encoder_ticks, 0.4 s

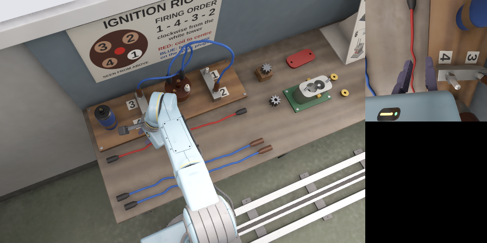R joints 13 9 10 101 2 81 40, 492 49 73, 7 41 -91, 96 22 18, 28. Torso joints 217. Base. Camera 190 44 939, 31 -15 -94, -38 -92 2
2197,2151,2166,3200,2066,2970,2500,28,217,0,0,2048

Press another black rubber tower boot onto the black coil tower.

2199,2168,2172,3242,2213,2987,2541,28,217,0,0,2048
